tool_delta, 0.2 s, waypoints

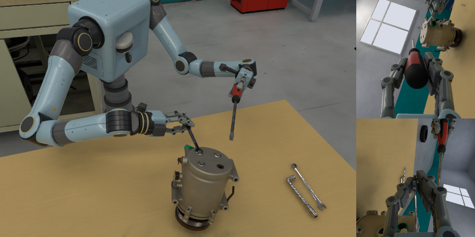R 41 627 696, 88 33 35, 27 -94 23, 5. L 217 610 853, -36 -15 -92, -28 96 -4, 30. Camera 824, 1 65 76, 100 -1 0

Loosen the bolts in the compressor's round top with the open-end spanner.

R499501500500500500495 L501499500501500500471
